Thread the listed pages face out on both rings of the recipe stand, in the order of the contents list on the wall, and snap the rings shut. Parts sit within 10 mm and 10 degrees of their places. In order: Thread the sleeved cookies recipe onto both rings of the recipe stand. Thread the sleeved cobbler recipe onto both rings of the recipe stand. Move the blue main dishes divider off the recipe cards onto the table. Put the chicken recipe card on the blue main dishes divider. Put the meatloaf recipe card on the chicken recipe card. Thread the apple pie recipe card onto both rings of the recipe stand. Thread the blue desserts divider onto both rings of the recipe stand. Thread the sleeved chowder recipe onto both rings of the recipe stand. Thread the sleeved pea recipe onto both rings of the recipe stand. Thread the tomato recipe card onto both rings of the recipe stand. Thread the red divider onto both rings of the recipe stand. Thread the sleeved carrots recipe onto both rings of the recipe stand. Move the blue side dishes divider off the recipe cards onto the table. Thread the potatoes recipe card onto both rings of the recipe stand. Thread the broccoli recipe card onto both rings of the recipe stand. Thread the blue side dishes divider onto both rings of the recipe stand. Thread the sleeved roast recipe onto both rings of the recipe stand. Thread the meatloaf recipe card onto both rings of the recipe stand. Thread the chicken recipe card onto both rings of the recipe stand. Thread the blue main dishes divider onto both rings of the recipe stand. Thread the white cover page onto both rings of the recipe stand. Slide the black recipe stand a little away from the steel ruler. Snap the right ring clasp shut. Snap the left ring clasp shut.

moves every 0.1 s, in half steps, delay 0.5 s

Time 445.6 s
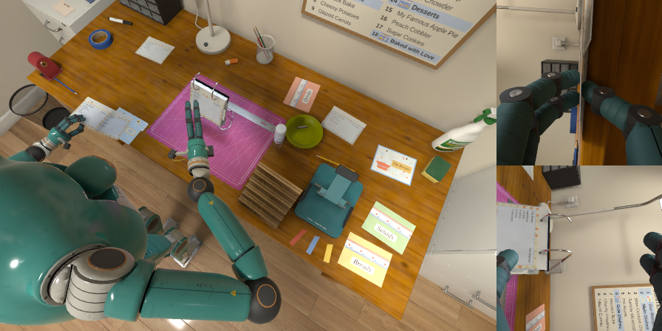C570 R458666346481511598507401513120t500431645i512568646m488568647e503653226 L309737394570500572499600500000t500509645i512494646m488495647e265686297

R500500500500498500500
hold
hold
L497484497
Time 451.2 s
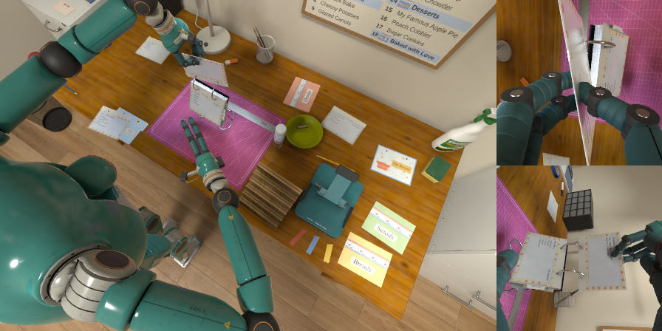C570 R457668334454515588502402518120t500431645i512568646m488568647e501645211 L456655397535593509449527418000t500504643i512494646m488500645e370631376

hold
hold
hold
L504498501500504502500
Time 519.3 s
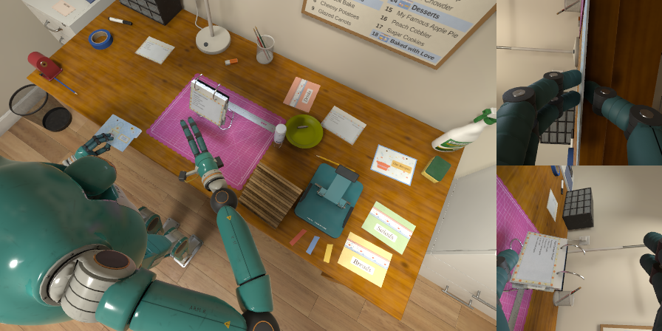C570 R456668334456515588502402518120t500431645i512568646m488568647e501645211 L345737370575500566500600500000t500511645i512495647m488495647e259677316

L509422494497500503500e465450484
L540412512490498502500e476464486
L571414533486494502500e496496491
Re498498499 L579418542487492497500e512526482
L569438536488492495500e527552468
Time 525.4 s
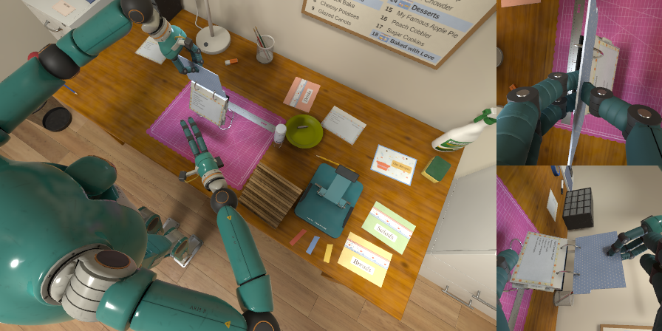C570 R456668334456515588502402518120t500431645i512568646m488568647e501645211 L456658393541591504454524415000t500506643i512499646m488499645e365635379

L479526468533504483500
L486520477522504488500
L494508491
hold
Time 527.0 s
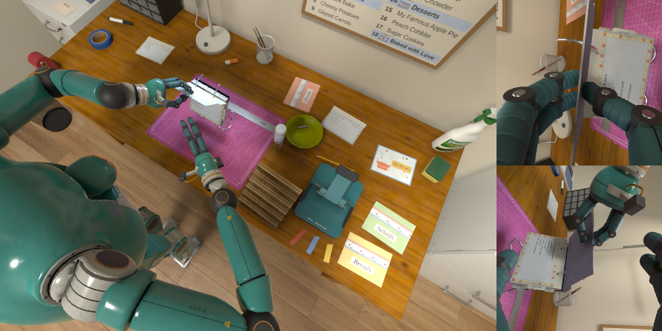C570 R456668334456515588503402518120t500431645i512568646m488568647e501645211 L446672379570553549472582450000t500510644i512495647m488494646e340659381

L504570509531500484500i500499500e481554459
L507574511526502489500e491546463
L507572511521502495500e498536468
L504568509517500496500e503528472
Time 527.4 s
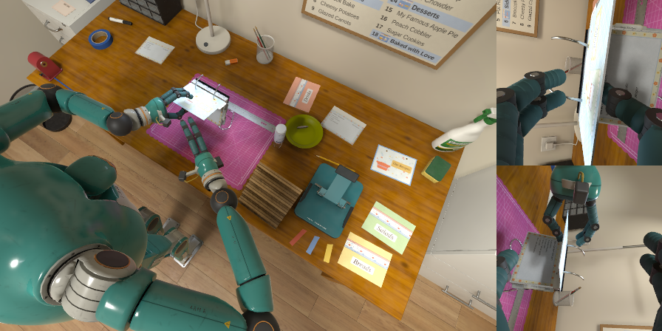C570 R456668334456515588502402518120t500431645i512568646m488568647e501645211 L444682378576527558488595471027t500523645i512479647m488479646e332672375

L501562506514500497500
L491554496
L478540485
L457518468502500500500
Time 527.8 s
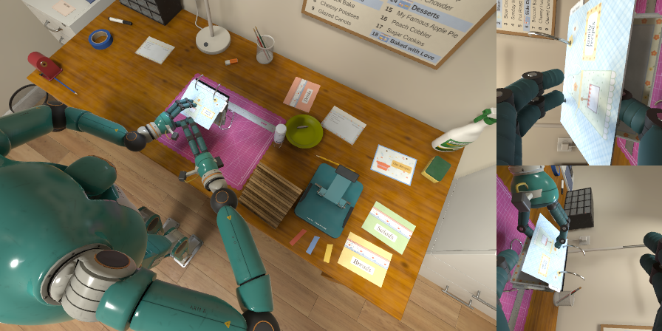C570 R456668334456515588502402518120t500431645i512568646m488568647e501645212 L445697380578507562498600491029t500524645i512478647m488478646e328684366

L443498457e452506492
L448492460
L466494474
L482498486
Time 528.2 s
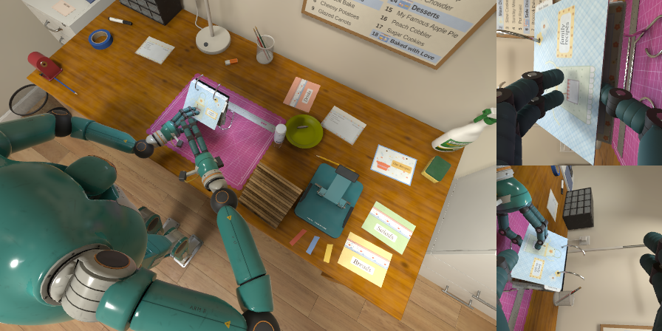C570 R456668334456515588502402518120t500431645i512568646m488568647e501645211 L444710380579501562500600499029t500524645i512477647m488478646e328689361

hold
hold
hold
L489490505491496504500t500509500i500491500m500491500
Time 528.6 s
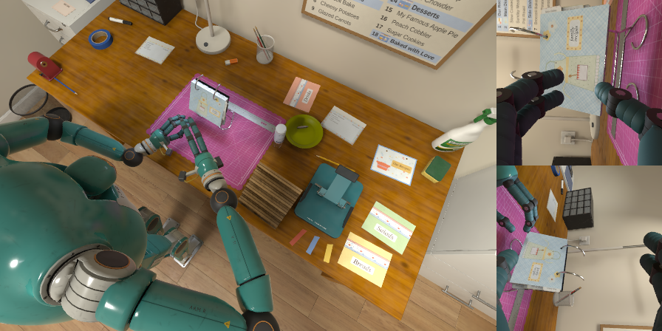C570 R456668334456515588502402518120t500431645i512568646m488568647e501645212 L434710372579500562500600500029t500524645i512477647m488478646e320691358

L475478508481492507500t500517500i500482500m500482500
L457462517468490510500t500524500i500476500m500476500e465470525
L445452527454490514500t500526500i500473500m500473500e457448542
L438444532449494517500t500522500i500477500m500477500e450424556
L437444535447496518500t500514500e449406561
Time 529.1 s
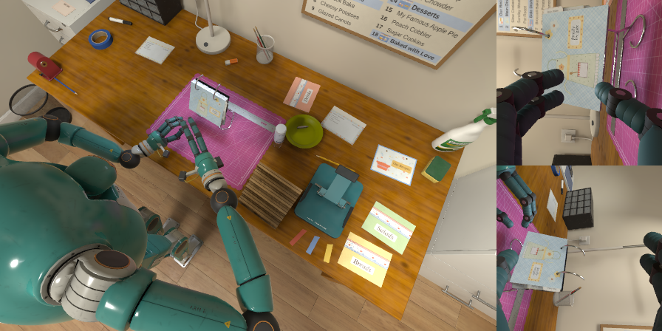C570 R456668334456515588502402518120t500431645i512568646m488568647e501645211 L432710371579500562500600500029t500524645i512477647m488478646e318692358

L436446533447494520500
L438448531448492524500
L436448525451486527500
L435446521454480528500
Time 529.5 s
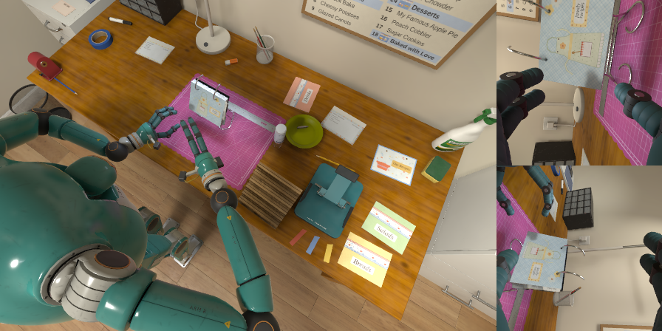C570 R456668334456515588502402518120t500431645i512568646m488568647e501645211 L424703374574520564493597477076t500547646i512454647m488454647e311685363

L438452514456474530500e499408529
L438452510459470531500
L438452508460466531500
L437454506460466531500
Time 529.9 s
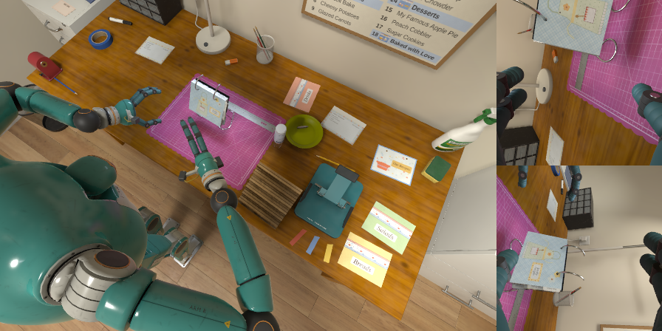C570 R456668334456515588503402518120t500431645i512568646m488568647e501645211 L410692382566553553482580442104t500561646i512440647m488440647e301664375

L436454506460466531500
L434452507460464529500
L436454508459466527500e496456501
L440456509460470523500e489446497
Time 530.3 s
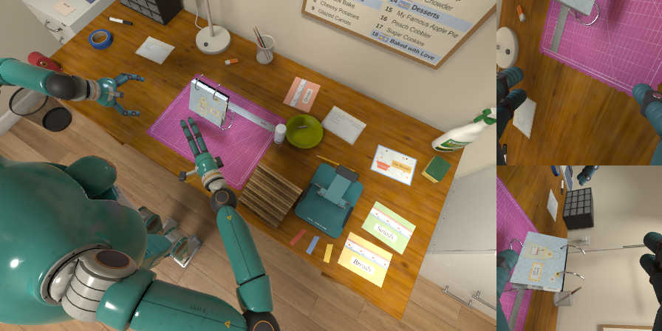C570 R456668334456515588503402518120t500431645i512568646m488568647e501645212 L396681385543580541481553418104t500561646i512440647m488440647e300644381

L455466510469480516500e486448493
L467476508476486512500e490458494
L483488504e495476497
hold
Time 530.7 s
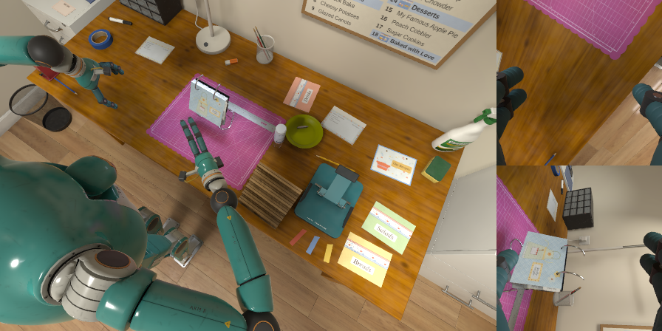C570 R456668334456515588502402518120t500431645i512568646m488568647e501645212 L381671386516596524495525403104t500561646i512440647m488440647e300633383

L500500500500500500500
hold
hold
B501498498
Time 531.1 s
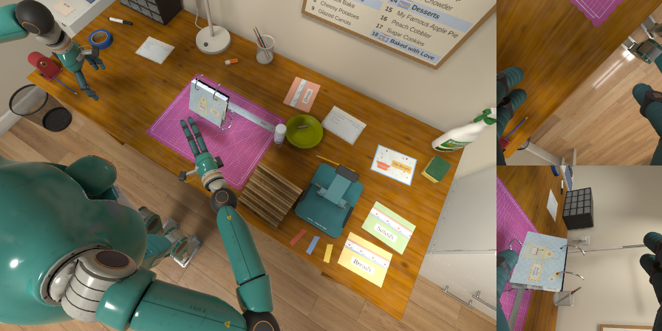C570 R456667334456515588502402518120t500431645i512568646m488568647e501645211 L371664387501600501510501400104t500561646i512440647m488440647e298623382

B502495494
B504491490
L504500499 B506486486
B507482482
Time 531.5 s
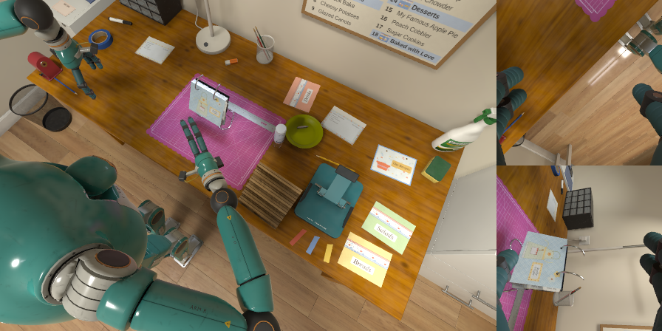C570 R456668334456515588502402518120t500431645i512568646m488568647e501645212 L370663387500600500511500401104t500561646i512440647m488440647e297622382

B508478478
B510475474
B511472471
B512470468
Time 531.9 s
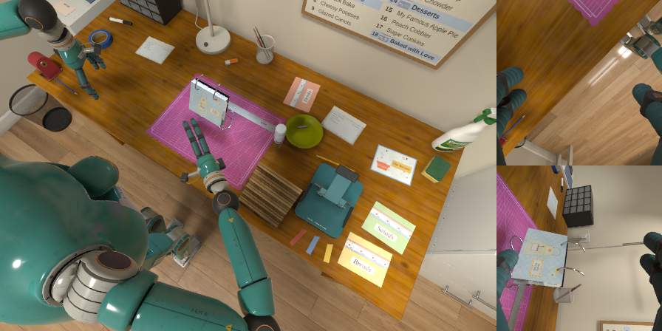C570 R459668332457515589503402518120t500431645i512568646m488568647e503645209 L374663387500600500509500400104t500561646i512440647m488440647e301622382

B513467465
B514465463
B514463462
B514462460
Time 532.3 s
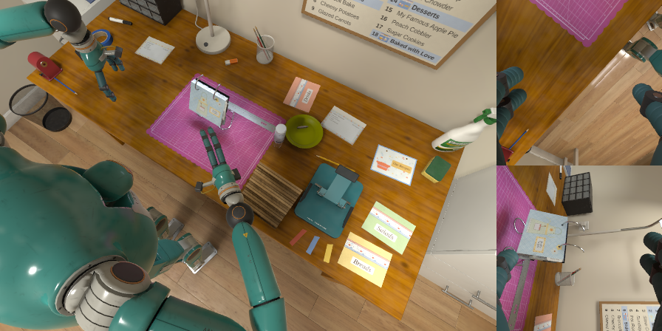C570 R473668324463515592504402518120t500431645i512568646m488568647e508645199 L391663384500600500503500400104t500561646i512440647m488440647e318622385

B515461459
B515461459
B515460459
B514462460
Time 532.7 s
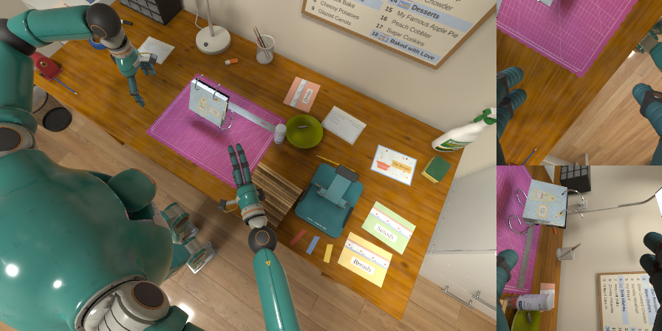C570 R492668311472515595506402518120t500431645i512568646m488568647e515645182 L417663379500600500492500400104t500561646i512440647m488440647e345622386

B514463461
B514464463
B513466465
B512468467
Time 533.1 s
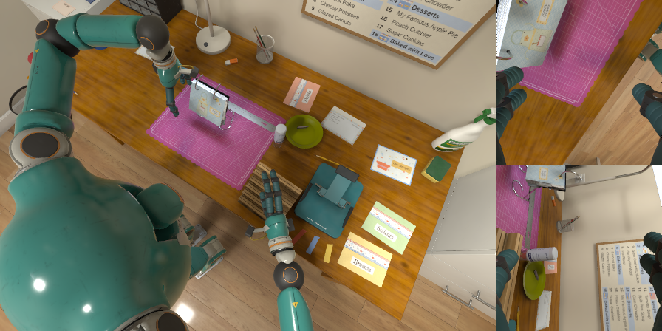C570 R514668291484515598508402517120t500431645i512568646m488568647e521645161 L448663368500600500480500402104t500561646i512440647m488440647e377622384

B511471470
B511474473
B509478476
B507482480
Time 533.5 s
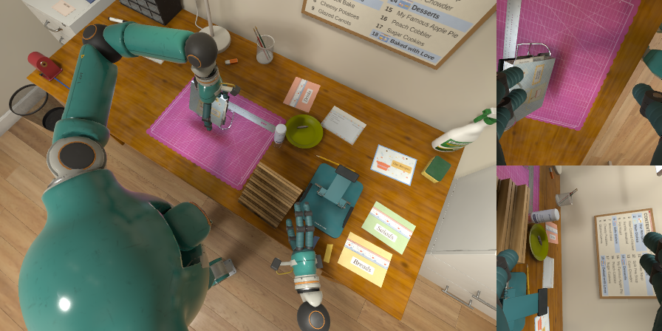C570 R533668270496515599510402516120t500431645i512568646m488568647e524645140 L476663354500600500469500405104t500561646i512440647m488440647e407622379

B506485485
B505489489
B503493493
B502497496
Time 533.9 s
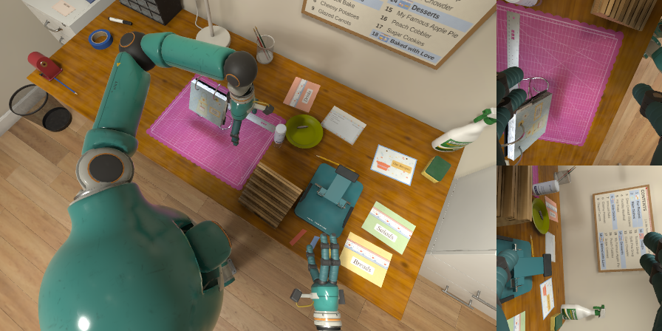C570 R545668252505515599511402515120t500431645i512568646m488568647e525645123 L497663341500600500460500408104t500561646i512440647m488440647e431622372

B504497495
B511493487
B520486476
B528479466
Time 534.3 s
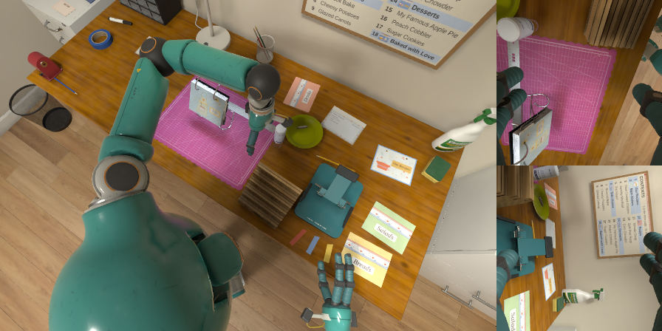C570 R551668242510515598512402514120t500431645i512568646m488568647e524645115 L507663333500600500456500410104t500561646i512440647m488440647e443622367

B535473458
B541469451
B545466446
B548463442
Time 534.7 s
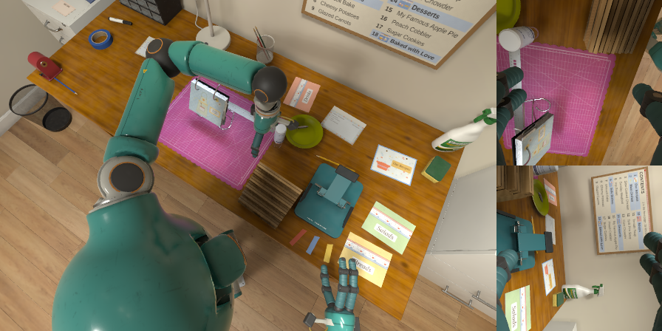C570 R553667240512515598512402514120t500431645i512568646m488568647e525645112 L511663332500600500454500411104t500561646i512440647m488440647e448622367

B550461439
B550461438
B549461439
B547463442
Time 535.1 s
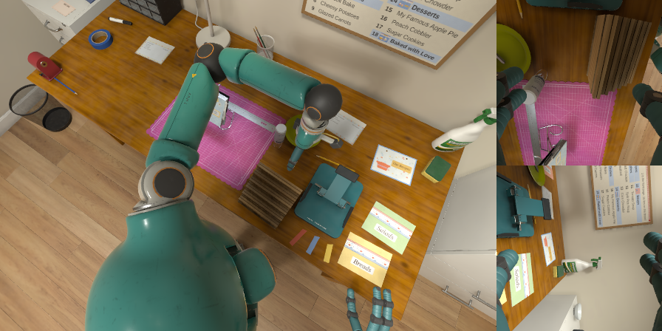C570 R572668222523515596514402512120t500431645i512568646m488568647e527645099 L541663318500600500444500417104t500561646i512440647m488440647e482622361

B545465445
B540469451
B535474457
B528480466
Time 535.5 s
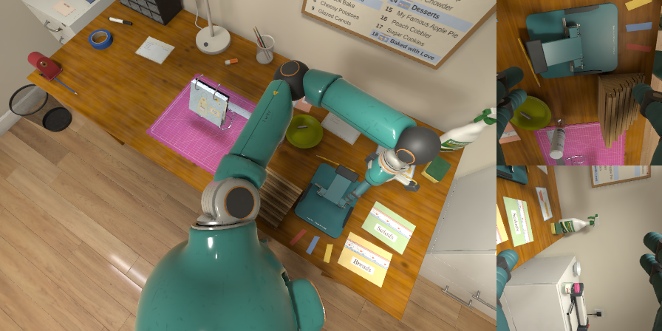C570 R594668192540515590516402510120t500431645i512568646m488568647e528645079 L581663292500600500430500429104t500561646i512440647m488440647e531622345

B521485475
B513491484
hold
hold
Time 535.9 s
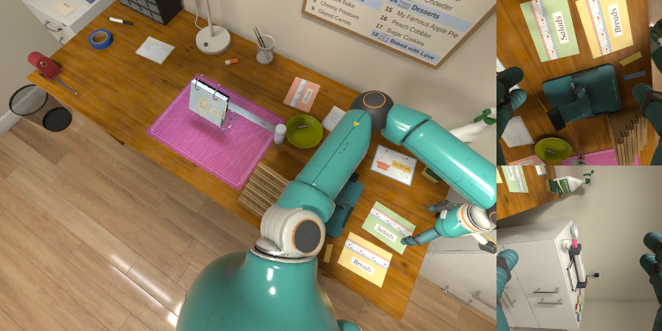C570 R610668161554515582517402507120t500431645i512568646m488568647e526645061 L613663262500600500419500441104t500561646i512440647m488440647e572622323

L496500507 B500500500
L502508514500498500500
L508520525500494500500
L513536550499490502500
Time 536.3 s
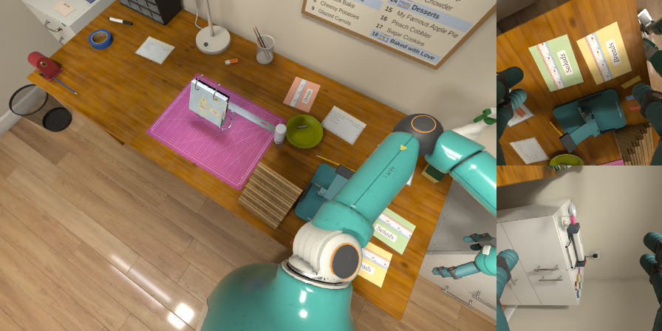C570 R615668145561515578518402505120t500431645i512568646m488568647e523645053 L627663246500600500415500448104t500561646i512440647m488440647e591622310

L515548575497486503500
L521560592497482505500
L528568600495480505500
L529572606496480507500
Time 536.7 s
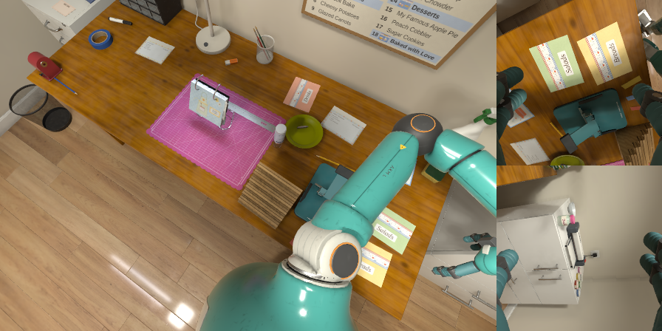C570 R615668146561515578518402506120t500431645i512568646m488568647e523645053 L627664247500600500415500448104t500561646i512440647m488440647e590622310

L528572608498478507500
L524572609501478504500
L520572610504480501500
L514570612505480497500
